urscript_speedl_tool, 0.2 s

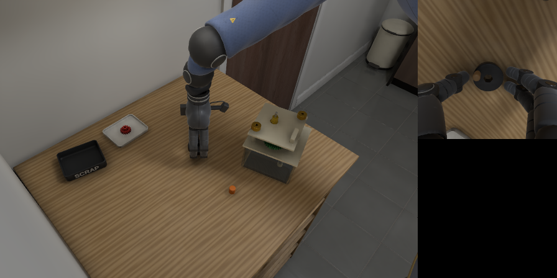R -12 728 641, 0 100 0, 6 0 -100, 67, tips 0 -46 177, 15 44 178, -15 44 178. Base. Camera 754, 2 74 67, 100 -3 0

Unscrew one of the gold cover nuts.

speedl(in_tool([-0.001, 0.000, -0.021, 0.00, 0.00, 0.00]), a=5)
rq_move(141)
set_thumb([0.000, 0.000, 0.000])
set_index([0.000, 0.000, 0.000])
set_middle([0.000, 0.000, 0.000])
set_base([0.000, 0.000, 0.00])
